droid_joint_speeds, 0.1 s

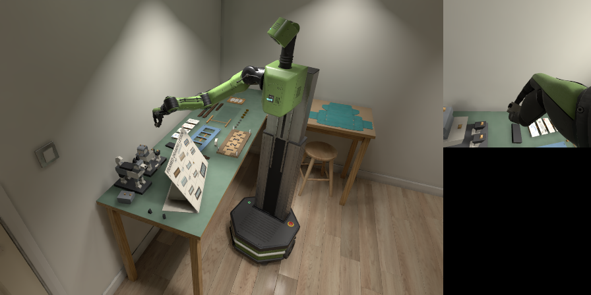R joints 17 51 94 -113 89, 430 -583 276, 3 -20 -98, -24 -95 19, 9, tips 17 30 124, 16 63 125, 7 45 63, -10 43 56. Torso joints 820. Base. Camera 1331 540 1072, -67 -48 -57, -60 80 2

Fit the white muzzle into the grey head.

[0.58, -0.26, -0.72, 0.41, -0.57, 1.00, 0.000, 0.000, 0.000, 0.000, 0.000, 0.000, 0.000, 0.000, 0.000, 0.000, 0.000, 0.000, 0.000, 0.000, 0.000, 0.00]
